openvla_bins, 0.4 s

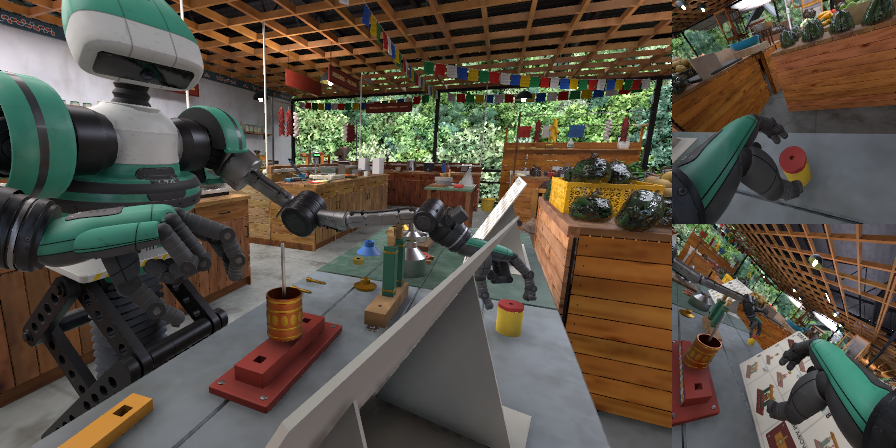R -139 69 364, 52 75 41, 74 -63 22, 56, tips 15 12 124, 24 82 125, 6 83 125, -10 40 66, -21 39 60. L 337 145 687, 21 96 -18, -98 20 -6, 67, tips 15 -7 124, 24 -89 125, 6 -88 125, -10 -40 66, -21 -39 59. Base. Camera 336, 1 -98 -19

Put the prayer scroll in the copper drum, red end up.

128 128 128 128 128 128 150 128 128 128 128 128 128 128 128 128 128 128 128 128 128 128 129 134 126 128 128 128 180 128 128 128 128 128 128 128 128 128 128 128 128 128 128 128 128 128 128
